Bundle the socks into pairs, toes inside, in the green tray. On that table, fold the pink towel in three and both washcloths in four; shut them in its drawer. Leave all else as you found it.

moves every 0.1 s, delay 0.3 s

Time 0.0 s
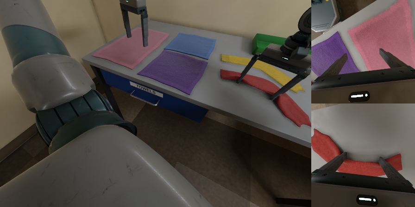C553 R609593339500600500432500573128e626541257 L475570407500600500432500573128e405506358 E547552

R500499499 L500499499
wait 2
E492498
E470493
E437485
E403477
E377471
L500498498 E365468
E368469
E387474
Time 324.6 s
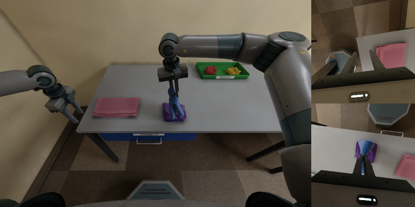C549 R526611360521598500402521501008e594541336 L393632340500600500501500600051e340547277 E500549

R502500501500500501500 B474506500
B485503500
hold
R501500500
hold
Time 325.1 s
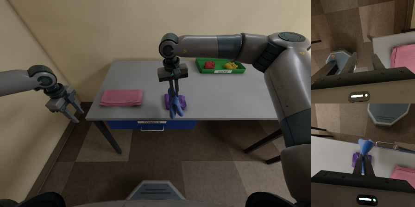C549 R527611360521598500402521501008e594541337 L394632341500600500501500600051e340547278 E500549

hold
hold
hold
hold
hold
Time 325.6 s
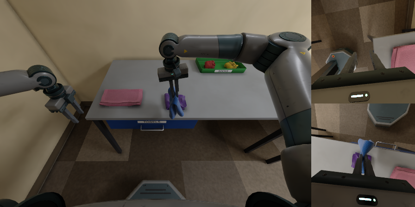C549 R526611359521598500402521501008e594541335 L393632340500600500501500600051e340547276 E500549

hold
L521502495502500500497
L541506490503500500496
L557509488505500500500
L561510488505500500500
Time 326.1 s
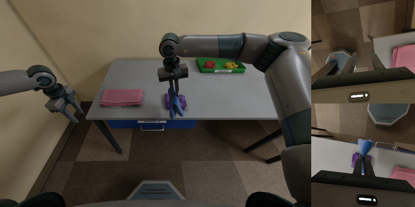C549 R526611359521598500402521501008e594541335 L395632340500600500501500600048e340547276 E500549

L560511490505500500500e521500540
L559512491505500500496e526500545
L556513492505500500500
L555513493505500499500
L553514494504500499500
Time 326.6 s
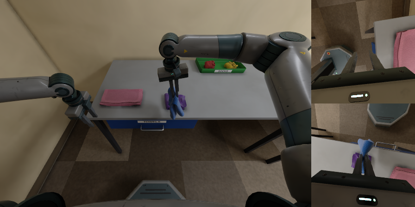C549 R526611359521598500402521501008e594541336 L418637335500600507501493600043e347547291 E500549

L551514495505500499497
L549515496505500500500
L547515497505500500500e539515540
L546515497505500500500e541514539
L543516498505500500496
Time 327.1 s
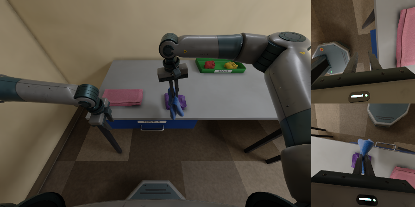C549 R526611359521598500402521501008e594541335 L440644333500599514501486599040e361552309 E500549

L541517498505500500500
L539517499505500499500
L537517499504500499500
L535518500504500499500
L534518502504500500500
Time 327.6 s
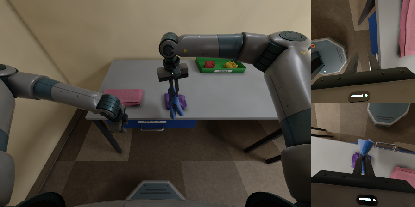C549 R526610359521598500402521501008e593541335 L458650333499598521501479598036e378559324 E500549

L532520505504500500500
L531520507504500500500
L530521509504500500500
L528522510e531518510
L527523512504501500500e528518508
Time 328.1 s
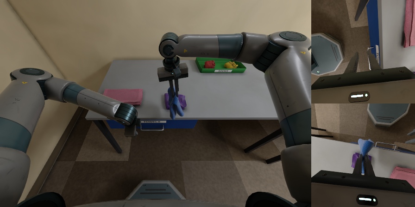C549 R526610359521598500402521501008e593541335 L472659334500596526501474596036e393568332 E500549

L525524513e527518506
L524524514504500499500e525519504
L522525516504500499500
L519523516504500499500
L513517511
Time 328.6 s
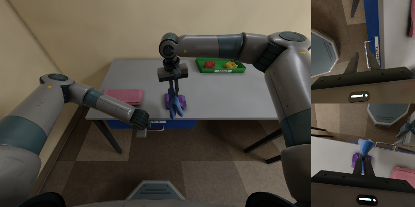C549 R526611359521598500402521501008e593541335 L483669339500595531501469595036e406577335 E500549

L507508505502500500500
hold
hold
hold
hold
